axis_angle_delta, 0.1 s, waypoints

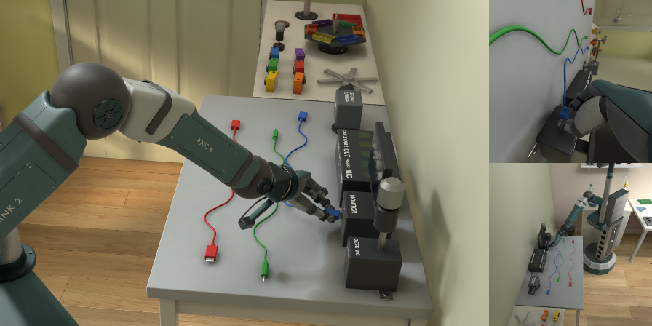R 100 743 48, 55 54 -63, -70 71 -1, 7, tips 17 32 124, 16 62 126, 7 45 63. Base. Camera 749 -63 796, -63 56 -53, 65 76 3

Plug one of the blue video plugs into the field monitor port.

position: 0.1 0.1 0.0; rotation: 0.05 0.23 0.97 0.8; gripper: 0.0; thumb: -0.1 1.6 -0.5; index: 0.3 -1.8 -0.6; middle: 0.0 0.0 0.0
base: 0.0 0.0 0.0
